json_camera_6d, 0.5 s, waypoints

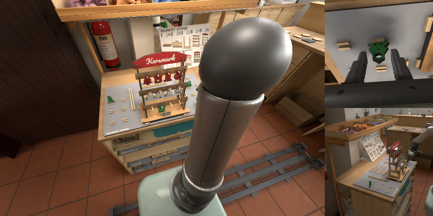R 225 -55 684, -7 42 91, -96 21 -18, 38. Base. Camera 550, 0 -65 -76
{"arm": {"position": [0.225, -0.055, 0.684], "rotation": [0.269, 0.882, -0.386, -0.960, 0.215, -0.178], "gripper": 0.038}, "base": [0.000, 0.000, 0.000]}

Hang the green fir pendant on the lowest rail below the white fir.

{"arm": {"position": [0.225, -0.053, 0.690], "rotation": [0.269, 0.882, -0.386, -0.960, 0.215, -0.177], "gripper": 0.000}, "base": [0.000, 0.000, 0.000]}
